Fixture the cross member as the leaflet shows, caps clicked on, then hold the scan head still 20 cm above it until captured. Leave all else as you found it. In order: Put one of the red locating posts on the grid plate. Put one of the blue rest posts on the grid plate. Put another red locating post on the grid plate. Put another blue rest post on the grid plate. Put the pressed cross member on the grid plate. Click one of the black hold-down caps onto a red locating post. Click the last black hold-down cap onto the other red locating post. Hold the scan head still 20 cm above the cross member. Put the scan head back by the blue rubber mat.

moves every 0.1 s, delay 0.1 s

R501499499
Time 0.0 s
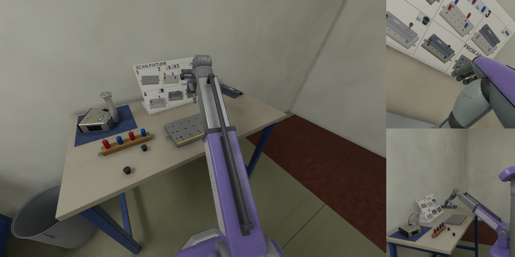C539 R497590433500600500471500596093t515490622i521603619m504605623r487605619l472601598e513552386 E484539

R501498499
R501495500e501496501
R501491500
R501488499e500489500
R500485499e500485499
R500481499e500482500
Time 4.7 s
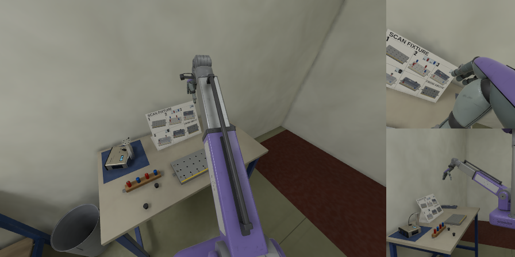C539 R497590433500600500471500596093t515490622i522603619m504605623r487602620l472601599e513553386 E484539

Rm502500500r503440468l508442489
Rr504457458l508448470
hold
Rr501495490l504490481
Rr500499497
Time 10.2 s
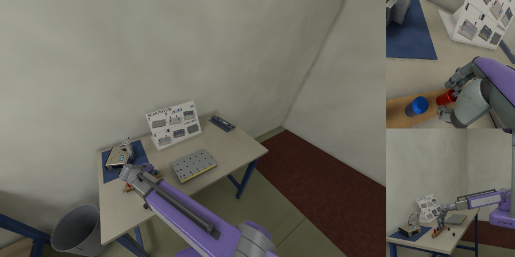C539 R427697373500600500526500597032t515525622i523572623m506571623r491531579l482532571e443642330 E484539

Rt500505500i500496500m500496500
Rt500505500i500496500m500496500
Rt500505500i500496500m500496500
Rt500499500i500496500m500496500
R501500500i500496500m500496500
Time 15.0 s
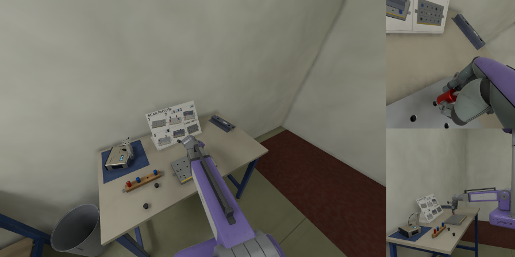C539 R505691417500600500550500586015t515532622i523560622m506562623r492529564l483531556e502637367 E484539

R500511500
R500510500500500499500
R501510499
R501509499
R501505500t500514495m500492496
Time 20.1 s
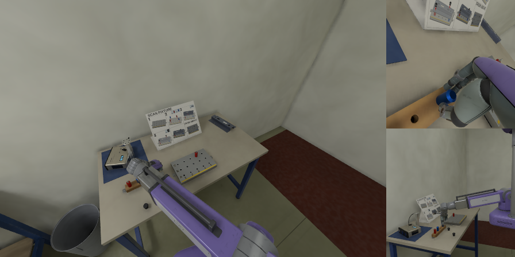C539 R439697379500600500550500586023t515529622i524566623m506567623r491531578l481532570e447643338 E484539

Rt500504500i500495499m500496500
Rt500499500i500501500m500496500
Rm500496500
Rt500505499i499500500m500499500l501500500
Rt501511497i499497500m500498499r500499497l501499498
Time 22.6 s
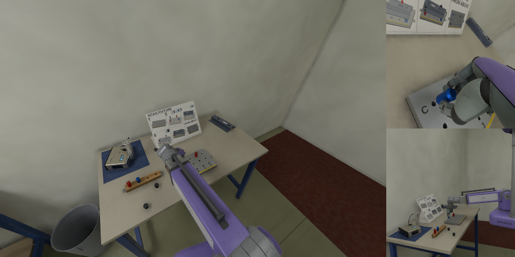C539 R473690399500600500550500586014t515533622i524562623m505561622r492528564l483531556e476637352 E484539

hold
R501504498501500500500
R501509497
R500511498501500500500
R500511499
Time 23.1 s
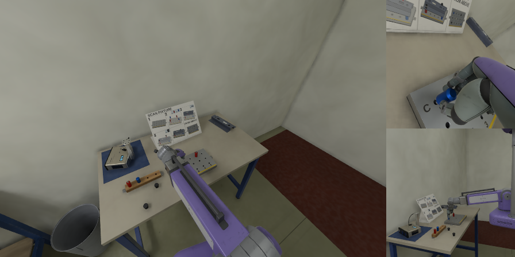C539 R473693398500600501550499586014t515533622i524562623m505561622r492528564l483531556e476639351 E484539

R501511500
R501509500
R501505500
hold
hold
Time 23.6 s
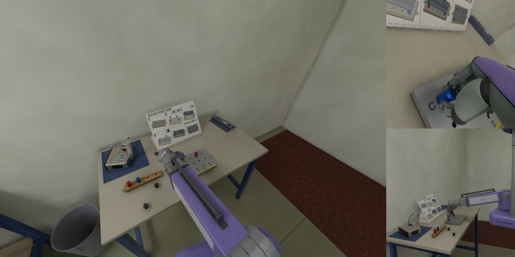C539 R473698398500600502550499586014t515533622i524563623m505561622r492528564l483531556e476643351 E484539

R501500499t501508498i499496499m500497499r500500499
R501499499t499500500i500501500m500501500r500500499
Rt500499500r499500500
R501499500r499500500
Rt500499500i500501500m500501500r500500499
R501497500t500499500r500500499
R501489500t500495500i500505500m500505500r501500500l500500501
R500480499t500493500i500507500m500508500r500501506l500500502
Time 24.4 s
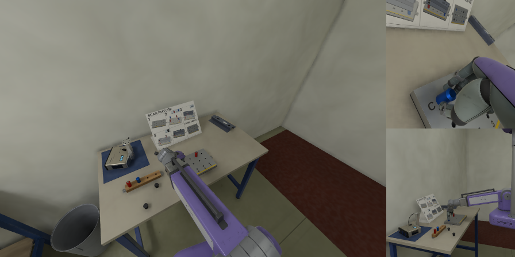C539 R473697398500600502550499586019t515530622i524565623m505563622r492528565l483531557e476643351 E484539

R494470495500499500500i500505500l499501507
R485465491500498500500m501504500r499502509l499501507
R472474484500497500500r499502507l500501510
R462487477500496500500r499502506l500500508
R456495474500495500500r500501503l500500505
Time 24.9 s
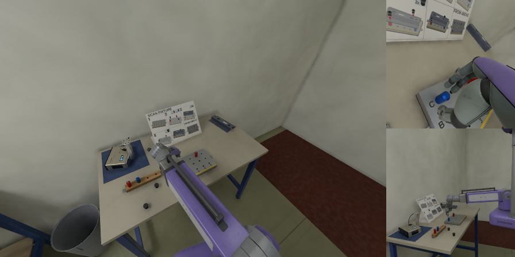C539 R464683393500600502547498588033t515524622i524571623m506571622r491530576l482532567e471632348 E484539

R454497474499495501500
R454497474499495501500
R456497474499495500500l500501501
R456497474499495500500
R456497475499494501500
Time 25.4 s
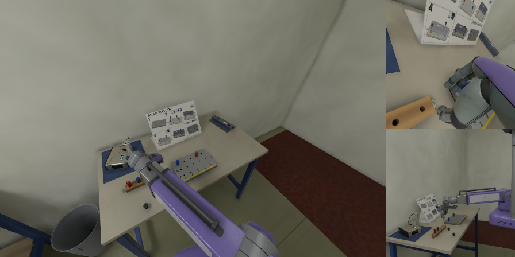C539 R440682379501600501539499592033t515524622i524571623m506571622r491531578l482532570e453630336 E484539

R455498474499494501500
R455498474499495501500
R455497475500495501500
R457497475500495500500
R462501478499496500500
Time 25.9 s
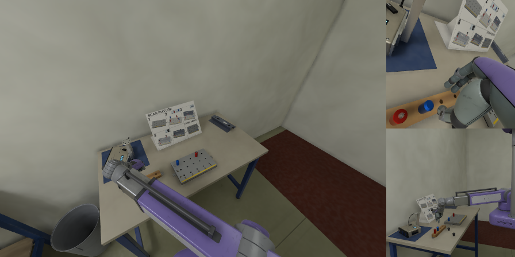C539 R415681365500600501530499595033t515524622i524571623m506571622r491531578l482532570e434629326 E484539

R469506482499497501500
R481514489499497501500
R492521495
R498524498
R500524499
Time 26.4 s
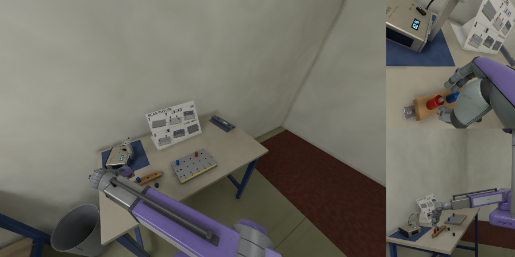C539 R403688359500600500526500597033t515524622i524571623m506571622r491531578l482532570e422634320 E484539

R501521500
R501517500
R502509500
R501502500
hold
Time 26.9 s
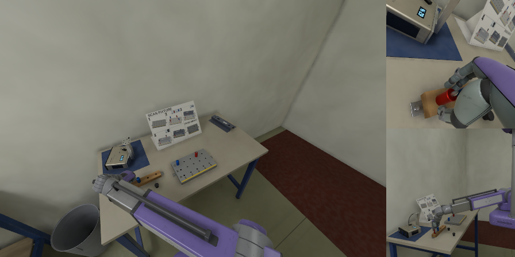C539 R403697359500600500526500597033t515524622i524571623m506571622r491531578l482532570e422643320 E484539

hold
R501500500t500502500i500499500m500499500
R501501500t500506500i500495500m500496500
hold
Rt500505500i500495500m500496500
Rt500505500i500495500m500496501
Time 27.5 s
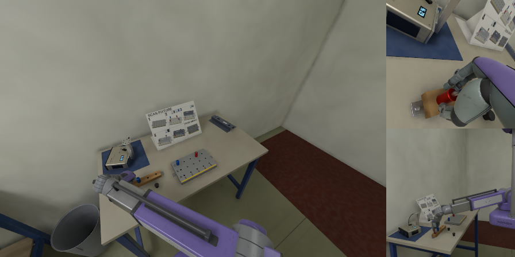C539 R403697359500600500526500597024t515529622i524567623m506568622r491531578l482532570e422643320 E484539

Ri500495500m500496501
Rt500502500i500495499m500495500
Rt500499500i499500500m500494500
Rm500496499
Rt501508498i499498500m500498499r500500499
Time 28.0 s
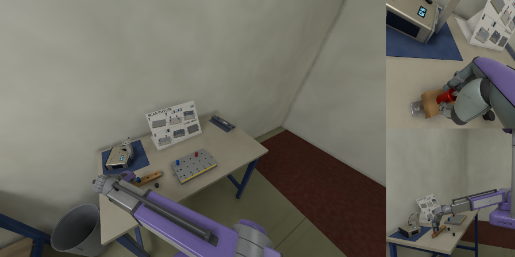C539 R403697359500600500526500597018t515529623i524563623m506562624r491531578l482532570e422643320 E484539

Rt501515496i500494499m500497498r500499496l501499497
Rt501510497i500497499m500498499
Rt501509497i499496499m500496498r500499496l502499496
R501497500t501510496i499495499m499495498r500499496l502500496
R501488500t501511497i499494499m499494498r500499496l502500496
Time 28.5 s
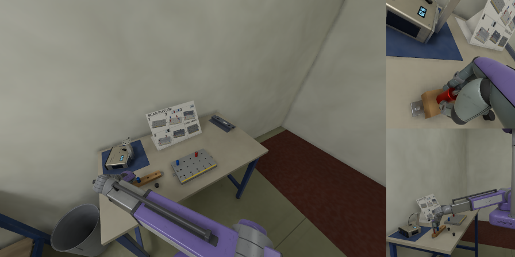C539 R403697359500600500526500597016t515532622i524563623m507562623r492530574l483531566e422643320 E484539

R502478500r500499496l501499496
R504470500500502500500t501511497m500495498r500499496l500499496
R508468501500503500500t501511496r500499496l500499496
R516471503500507500500t501512496r500499496
R525476505500511500500t501514495i499494499m500495498r500499496l500501498
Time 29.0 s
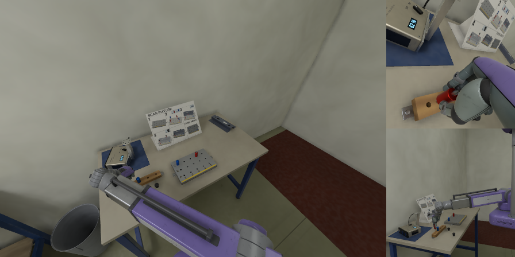C539 R405685359500600500529500596015t515532622i524562623m506561623r492528569l483530559e423634320 E484539

R532485507500514500500t501515494i499493498m500494497r500500496
R538493508500517500500t501516494i499492498m500493497
R541497509500518500500
R541499509500518499500t501514495r500501498l501500500
R541499509500518499500
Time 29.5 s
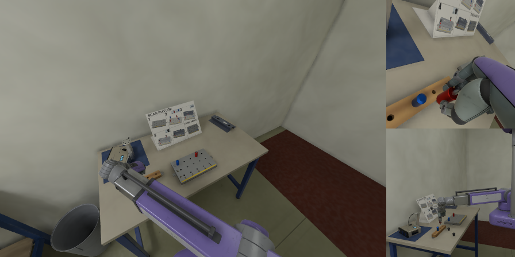C539 R424679363499600500555501584015t515533622i524562623m506562623r492528565l483531557e433628324 E484539

R541499509500519499500
R540500508500519499500
R540500508500519500500
R541500509500518500500
R541499509500518499500
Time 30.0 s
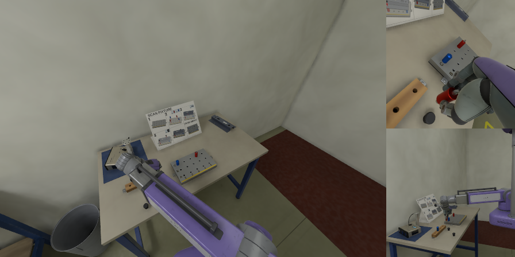C539 R445679368499600500580501560015t515533622i524562623m506562623r492529565l483531556e444628332 E484539

R541499509500518499500
R541499509500518499500
R540500508500518499500
R540500508500519499500
R541500509500519500500
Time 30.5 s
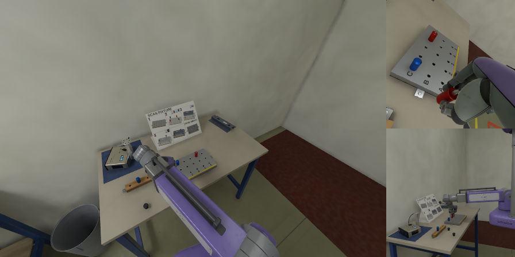C539 R466679372500600500595500531015t515533622i524562623m506562623r492529565l483531556e457628341 E484539

R541502509500518500500
R537511508500516499500
R530520506500514499500
R519524504500509499500
R508522501
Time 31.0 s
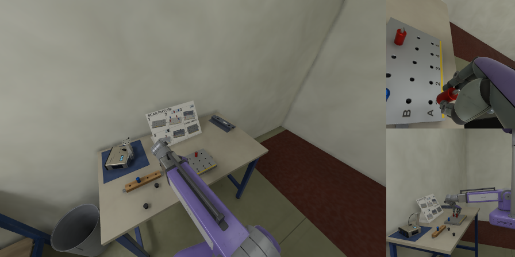C539 R484686377500600500600500501015t515533622i524562623m506562623r492529565l483531556e471632352 E484539

R503513500
Rt502514495i498491498r500500498
Rt502512496i498492498m500494498
Rt502510497i499493499m500495499
R501500499
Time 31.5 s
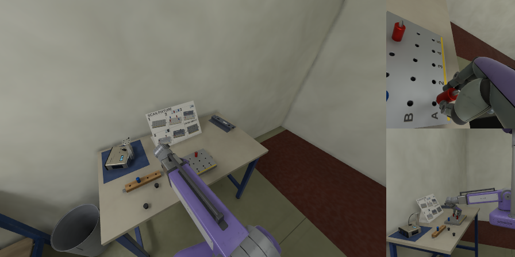C539 R485690377500600500600500500015t515532622i523562623m507562623r492529564l483531556e472637353 E484539

R500505499501500500500m500496498
R500510499
R500511500
R500511500
R501511500
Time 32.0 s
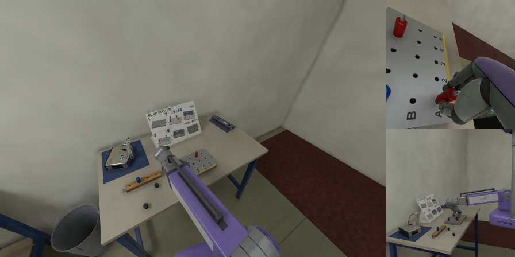C539 R485695377501600501600499500015t516532622i524562623m507562623r492529564l483531556e471640352 E484539

R501509499
R501505500
hold
Rt501513496
Rt501514495i498493498m499495498
Rt501511496i498494498m499496498
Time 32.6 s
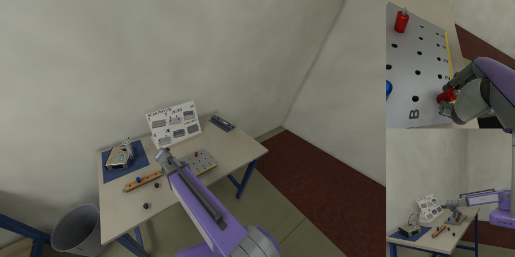C539 R485698377500600501600500500015t515532622i524562623m507562623r492529564l483531556e471643353 E484539

R501500500t501504499i500498500m500499500r500500499
R501499499t500499500i501500500m501500500r500500501
Rt500499500m501501500r499500500
Rt500499500i500501500r500500499
Rt500499500m500501500r500500499
R501497500t500497500i499503500m500503500
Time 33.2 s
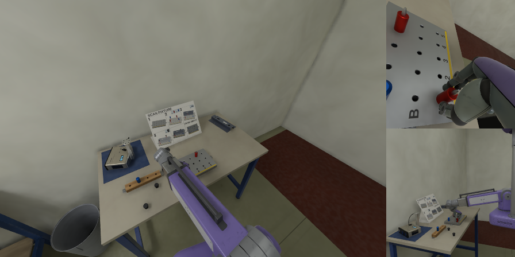C539 R485698377500600501600500500018t515530622i525564623m507563623r492529565l484531556e471643352 E484539

R501488500t500494500i500510500m500508500r500500503l500499503
R500478500t500494500i500509500r499501506l499500505
R497469501500496500500i500504500l499501510
R493464502500492500500l499501507
R488471503500487499500r500501503l500500503
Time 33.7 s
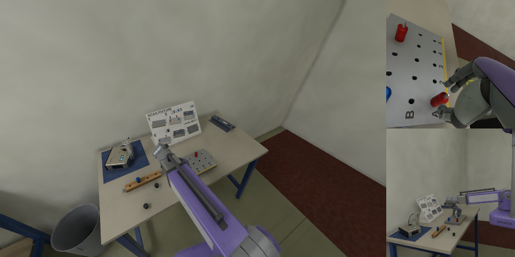C539 R484688377500600501600500504033t515524622i524573623m507571623r492529571l482531564e471636352 E484539

R483483505500483499500m499500500r500501503l500501502
R481492506500481500500r500501503l500501502
R482496505500481500500r500501503l500501502
R482498505501481500500r500501503l500501502
R482499505501482501500l500500504
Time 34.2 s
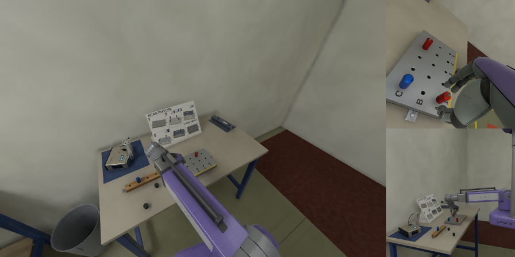C539 R474681380501600501594498535033t515524622i524572623m506571623r492531576l482532567e466630348 E484539

R483500504500482501500
R484500504500482500500
R484500503500481500500
R484500502500481501500
R484499502500481501500
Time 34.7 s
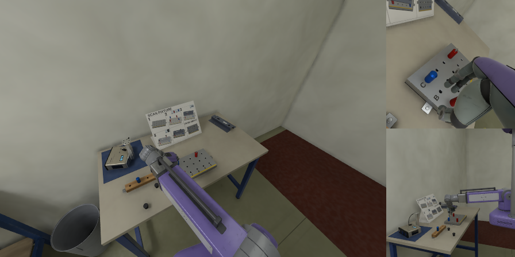C539 R464681382501600501576499565033t515524622i524572623m506571623r492532578l482532570e462630343 E484539

R485499502501482501500
R485500502501482500500
R485500502500481500500
R485500501500481501500
R486500501500481501500
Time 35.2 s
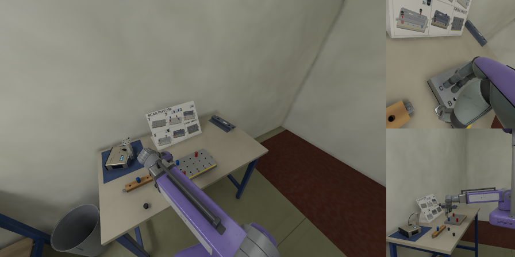C539 R455681383501600501550499587033t515524622i524572623m506571623r492532578l482532570e462630339 E484539

R486500500500482501500
R486500500500482501500
R487500500500481500500
R488500500500481500500
R487499499500482501500
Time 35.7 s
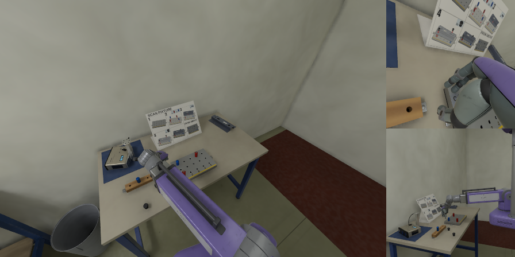C539 R447682383501600501517499599033t515524622i524572623m506571623r492532578l482532570e463630337 E484539

R487499498500482501500
R488500498500482501500
R488500498500481501500
R488500498500481501500
R488500497500482500500
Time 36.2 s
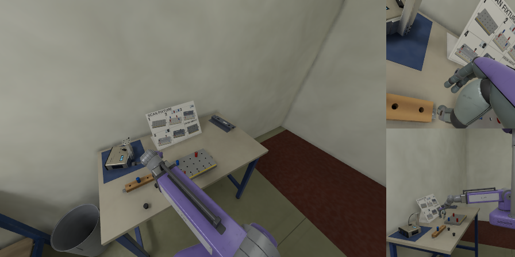C539 R440682382500600501482499598033t515524622i524572623m506571623r492532578l482532570e465630337 E484539

R489500497500482500500
R489499497500481501500
R490499496500481501500
R490500496500482501500
R490500495499482500500
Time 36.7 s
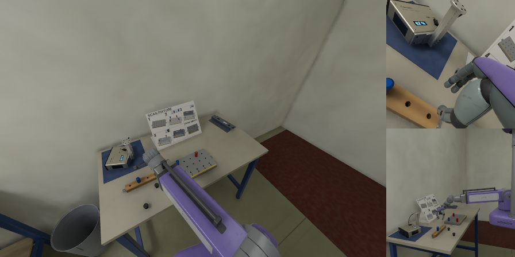C539 R433682381500600502450499587033t515524622i524572623m506571623r492532578l482532570e467630339 E484539

R490499495499481500500
R490499495500481501500
R491500495500482501500
R491500494499482500500
R491500494499481500500
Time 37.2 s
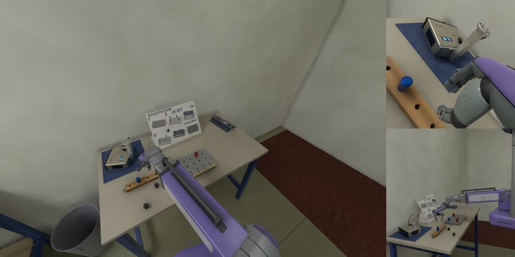C539 R427683378500600501424499565033t515524622i524572623m506571623r492532578l482532570e467631343 E484539

R492500494500481501500
R492500493500482501500
R492499492499482500500
R492499492499481500500
R493500492499481500500
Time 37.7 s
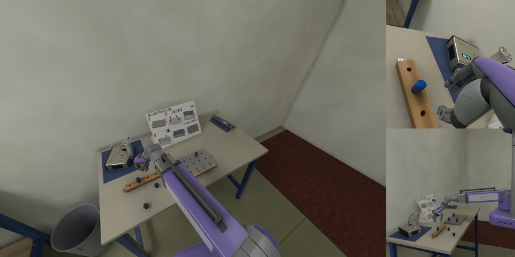C539 R422683374500600501406500535033t515524622i524572623m506571623r492532578l482532570e466631348 E484539

R493500491500481500500
R493500491500482500500
R494500491499482500500
R494502491499482500500
R494503490499482500500
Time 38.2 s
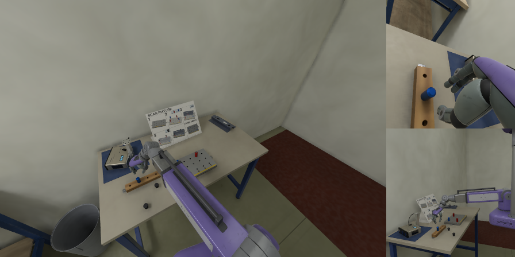C539 R418683370500600501400500501033t515524622i524572623m506571623r492532578l482532570e462631353 E484539

R495507490499482500500
R496511492499485500500
R497518494500490500500
R499522496500495500500
R500522498
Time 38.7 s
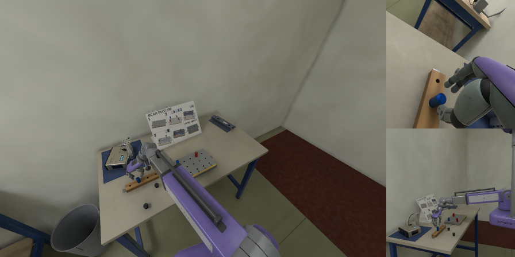C539 R415692365500600500403500475033t515524622i524572623m506571623r492532578l482532570e457638357 E484539

R501518500
R501510500
hold
hold
hold
R501500500t500504500i500492500m500497500
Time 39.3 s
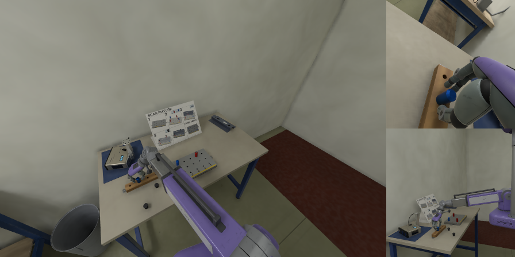C539 R415697365500600500403500475033t515524622i524572623m506571623r492532578l482532570e457643357 E484539

Rt500505500i500491499m500495500
R501500500t500505500i500491499m500495500
Rt500505500i500494499m500495500
Rt500504500m500495500
Rt500502500i499502500m500495500
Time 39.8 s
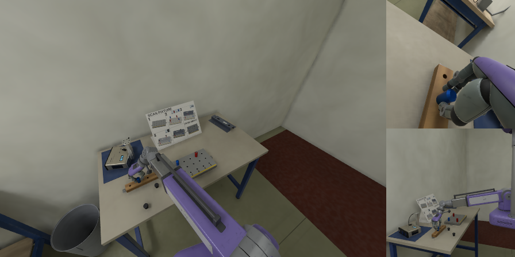C539 R415697365500600500403500475019t515530622i524562623m506565623r492532578l482532570e457643357 E484539

Rt500499499m500495500
Rm500497500
Rt500507498i500498500m500498499l501500500
Rt501511498i500496500m500497498r500499496l501499497
Rt500508498l502499496
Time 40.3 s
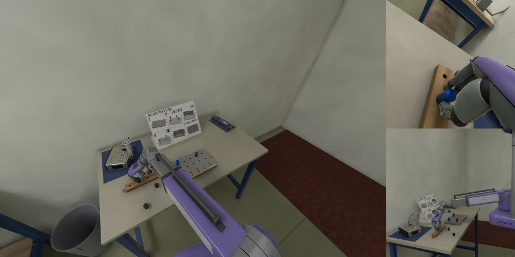C539 R415697365500600500403500475017t515531621i524563623m506561623r492531578l482532570e457643357 E484539

Rt500508498i499496499m500496498r500499496
Rt500509498i499495499m500495498r500499496l502500496
R501497499t501510497r500499496l502500496
R501488499r500499496l501499496
R502477500r500499496l501499496
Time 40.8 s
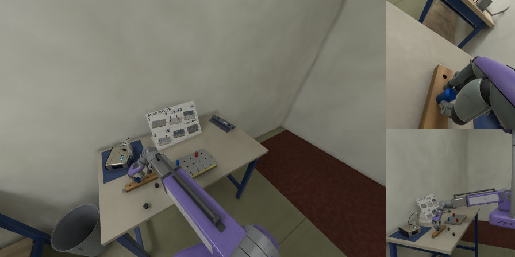C539 R415697365500600500403500475015t515532622i524563623m506561623r492530572l484531563e457643357 E484539

R506471501i499494499r500499496
R513469504500502501500r500499496l500500498
R527477508500505500500r500499496l500501498
R541486512500508500500
R549494515500509500500t501512496i499494499m500494498r499500497l500501499
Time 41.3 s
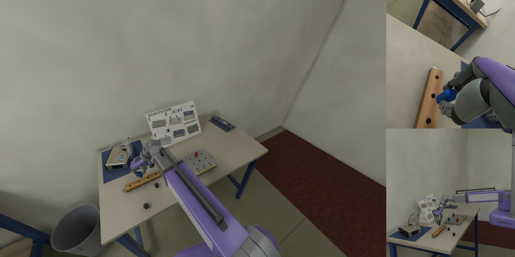C539 R423684368500600500402500480015t515532622i524563623m506561623r492528566l483530558e463632357 E484539

R552498516500510500500t501514495i499493498m500493497l500501499
R553500516500510500500r500501498
R555499517500511499500r500501498l501500500
R555499517500511499500
R555499517500511499500
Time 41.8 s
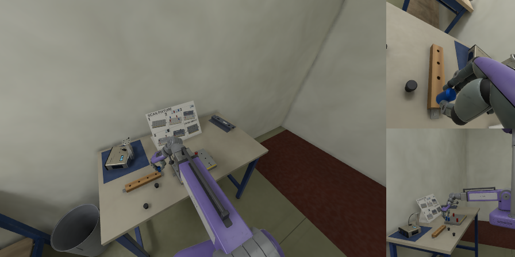C539 R450683377499600500400499499014t515532622i524563623m507561623r492529564l483531557e487631358 E484539

R554500516500510499500
R554500517500510499500
R555500517500511500500
R555499517500511500500
R555499517500510499500
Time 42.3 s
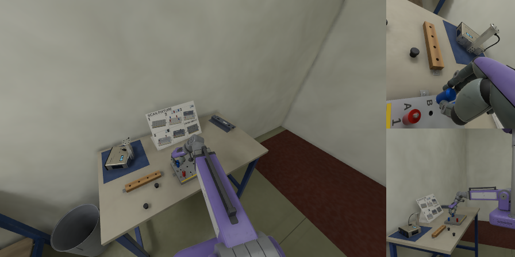C539 R479683386499600500402499518014t515533622i524563623m507561623r492529564l483531556e511631360 E484539

R555500518500510499500
R553500517500511499500
R554500517500511499500
R554499517500510499500
R553500517500510499500
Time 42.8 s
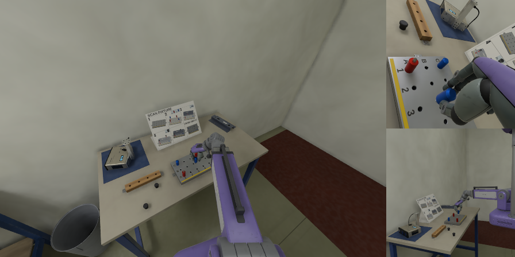C539 R507683395499600500407499537014t515533622i524563623m507561623r492529564l483531556e533631363 E484539

R550505516501510499500
R544510514501509499500
R529516509500506499500
R513520504t502514495m499494498
R503514501
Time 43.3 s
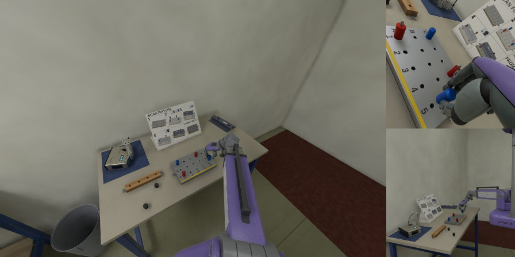C539 R528688402499600500413499550014t515533622i524563623m507561623r492529564l483531556e550635367 E484539

hold
Rt502512496m500495498
Rt501509497i499494499m500496498
hold
hold
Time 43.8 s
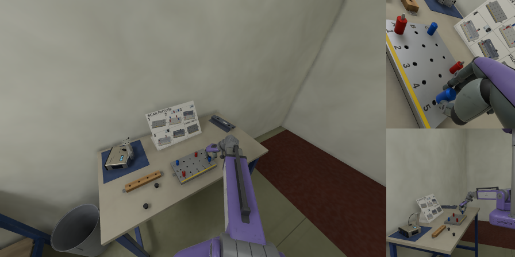C539 R528691402500600500413500550015t516533622i524563623m506561623r492529564l483531556e551637367 E484539

hold
R500500499
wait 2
R500499500
hold
R500502500
R501506500498500501500
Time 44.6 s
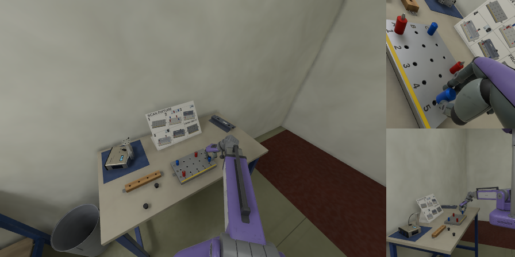C539 R528691402500600500413500550015t516533622i524563623m506561623r492529564l483531556e551637367 E484539

R502510501498500502500m500497499
R501511501
R500510499
R500509499
R500507500
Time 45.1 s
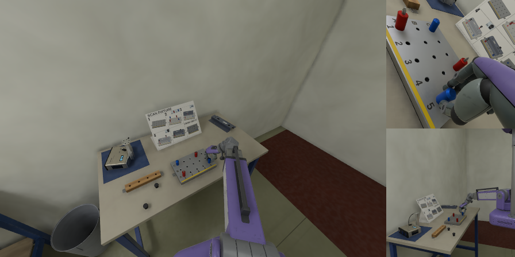C539 R528696402498600498413499550015t516533622i524563623m506561623r492529564l483531556e551642368 E484539

hold
hold
Rt500508497i499495499
R500499500t500503500i500498500m500499500
Rt500499500i500501500m500501500r500500501
